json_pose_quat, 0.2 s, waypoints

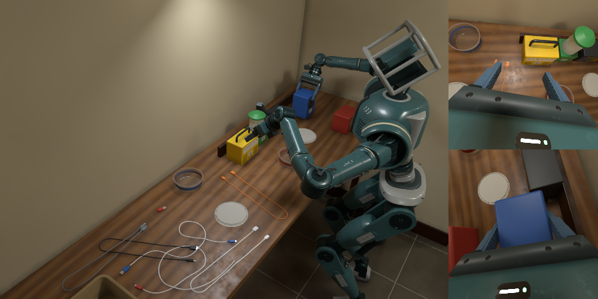R 426 -438 124, 20 59 -78, 95 -31 0, 90. L 528 166 221, 59 -32 -75, -48 -88 0, 86. Base. Camera 195 1452 1087, 28 -76 -58, -94 -35 0
{"right": {"position": [0.426, -0.438, 0.124], "rotation": [0.194, -0.764, -0.554, -0.269], "gripper": 0.090}, "left": {"position": [0.528, 0.166, 0.221], "rotation": [0.086, 0.905, -0.231, 0.346], "gripper": 0.086}, "base": [0.000, 0.000, 0.000]}

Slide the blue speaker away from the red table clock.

{"right": {"position": [0.463, -0.450, 0.126], "rotation": [0.195, -0.762, -0.553, -0.275], "gripper": 0.080}, "left": {"position": [0.527, 0.167, 0.221], "rotation": [0.087, 0.905, -0.231, 0.347]}}
